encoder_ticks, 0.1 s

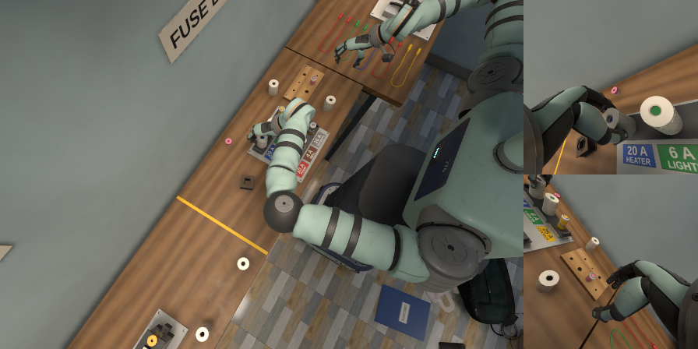R joints 43 96 -43 134 76 -63 73, 426 -300 150, 0 0 -100, 99 16 0, 47, tips 12 10 105, 18 69 106, 3 69 106. L joints 83 33 -81 92 82 -111 147, 547 67 74, 0 0 -100, -86 -51 0, 36, tips 13 -15 105, 18 -63 106, 3 -63 106. Torso joints 250. Base. Camera 370 397 860, 14 -27 -95, -86 -51 2
2537,3136,1563,3569,2918,1328,2880,47,12,10,105,18,69,106,3,69,106,2997,2422,1124,3091,2983,788,3715,36,13,-15,105,18,-63,106,3,-63,106,250,0,0,2048

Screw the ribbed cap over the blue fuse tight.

2538,3135,1563,3570,2918,1327,2881,47,12,10,105,18,69,106,3,69,106,2998,2418,1121,3087,2994,775,3736,27,13,-19,105,18,-57,106,3,-57,106,250,0,0,2048
